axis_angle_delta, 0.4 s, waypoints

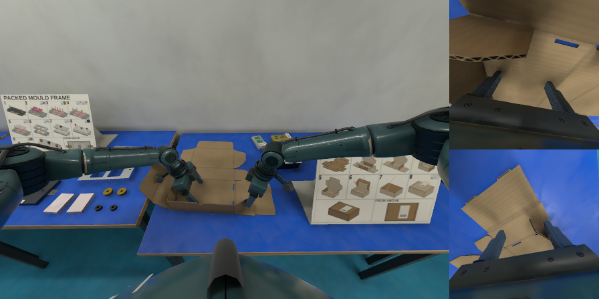R 436 -99 52, 2 19 -98, -93 36 5, 80. L 473 112 17, -3 -40 -92, 100 -7 0, 90. Base. Head 0 40. Camera 110 0 544, 77 0 -64, 0 -100 0

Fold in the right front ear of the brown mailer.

right position: 2.9 2.0 0.1; rotation: -0.07 0.19 -0.98 16.3; gripper: 8.0
left position: 0.0 0.1 -1.9; rotation: 0.94 -0.30 -0.13 0.4
base: 0.0 0.0 0.0
head: -0.1 0.0
